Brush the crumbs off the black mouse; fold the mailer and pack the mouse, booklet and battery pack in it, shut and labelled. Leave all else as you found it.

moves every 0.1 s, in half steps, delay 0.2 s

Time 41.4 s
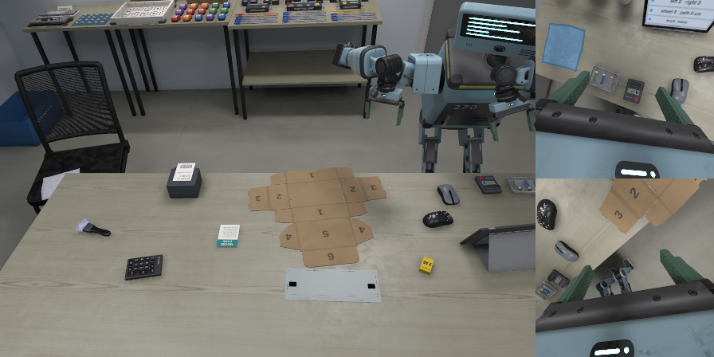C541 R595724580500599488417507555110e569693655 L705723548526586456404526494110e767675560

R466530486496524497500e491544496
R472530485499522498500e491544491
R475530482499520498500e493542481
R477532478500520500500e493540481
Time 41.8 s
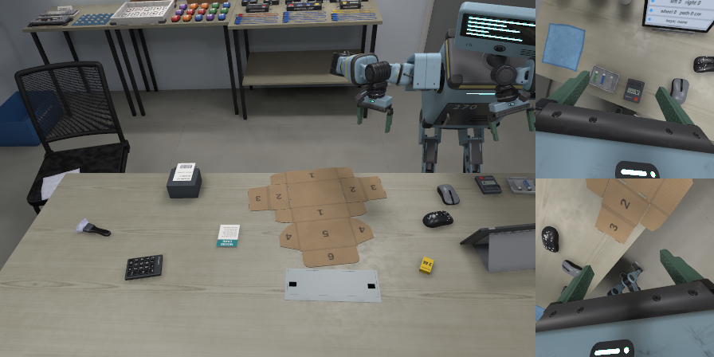C541 R587730578501599485428511569110e567702656 L705723548526586456404526494110e767675560

R482530473499518503500e494534476
R488528472499516503500e496530471
R492524468500516504500e498532465
R494520467500514504500e500524462 Le501496502
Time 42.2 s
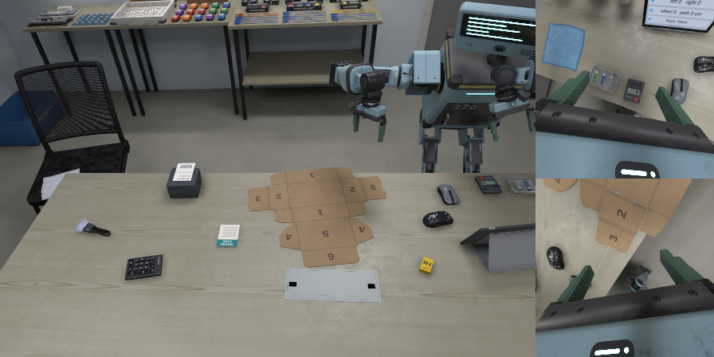C541 R582736574499599485439511579110e565710652 L705723548526586456404526494110e767675560

R495518464499512507500e500516462
R497512463500512509500e501510459 Le501498502
R500508464501512511500e500504457
R499502462497512513500e503500458
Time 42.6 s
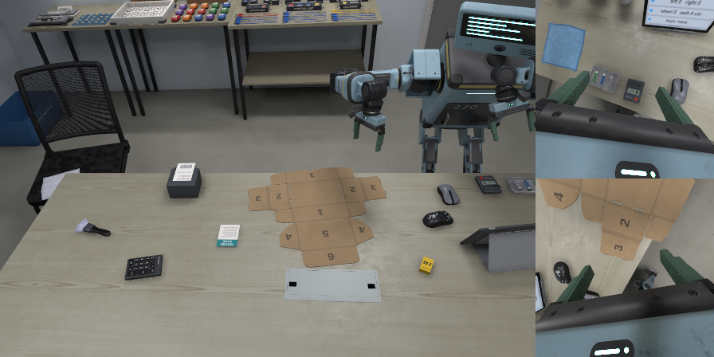C541 R580741567494599485448509585110e565716644 L705723548526586456404526494110e767674560

R500500464497510513500e503494462
R499496467498510514500e504490464
R500492469498510514500e506490463
R499490471497508515500e506488468
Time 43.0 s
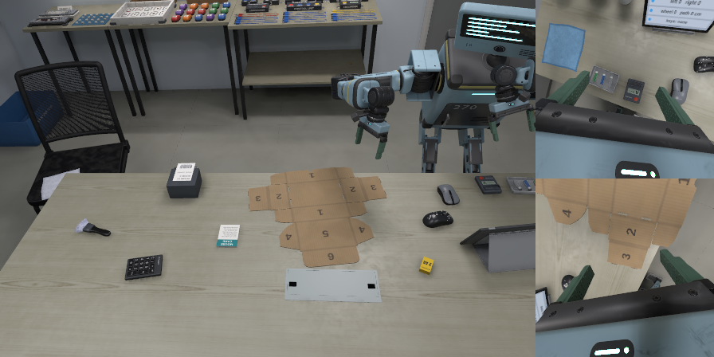C541 R580742559485598486454505589110e566716635 L705723548526586456404526494110e767674560

R497488472497508515500e505484470
R496484475497508515500e506484472
R496484479496508513500e506484477
R495484482496506513500e506482481 Le501506497
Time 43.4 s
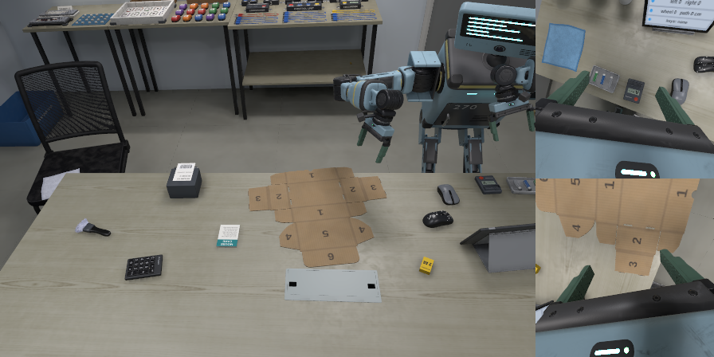C541 R579740553473595486460502592110e567713628 L705723548526586456404526494110e767674560

R496484484497506511500e507482483
R495484487497506511500e506486486
R496486488497504508500e505486488
R496490493497502508500e504490491
